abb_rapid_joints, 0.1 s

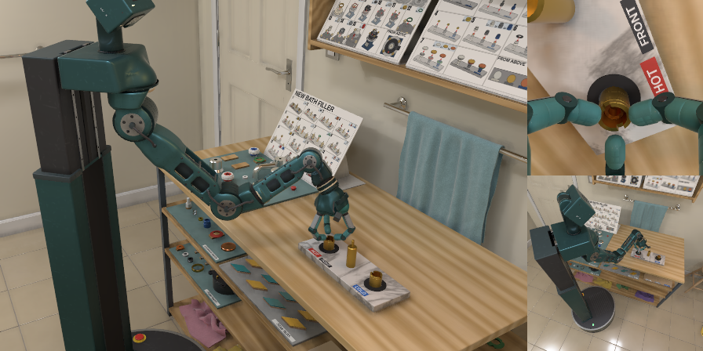R joints -16 37 89 -18 -90 -157, 598 109 57, 0 0 -100, -97 23 0, 28, tips 0 -22 136, 19 11 136, -19 11 136. Torso joints 558. Base. Camera 712 -1275 899, -20 88 -42, 97 22 1
MoveAbsJ [-15.7,37.4,88.6,-18.4,-89.8,-156.9], vmax, fine, tool0;
g_MoveTo 27.7;
Set_thumb [0.0,-22.4,136.0];
Set_index [19.1,11.0,136.2];
Set_middle [-19.1,11.0,136.3];
Set_torso [558.2];
Set_base [0.0,0.0,0.0];

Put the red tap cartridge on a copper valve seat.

MoveAbsJ [-15.6,38.1,89.6,-18.4,-91.4,-157.5], vmax, fine, tool0;
g_MoveTo 30.0;
Set_thumb [0.0,-23.4,136.0];
Set_index [21.1,12.0,136.2];
Set_middle [-21.1,12.0,136.3];
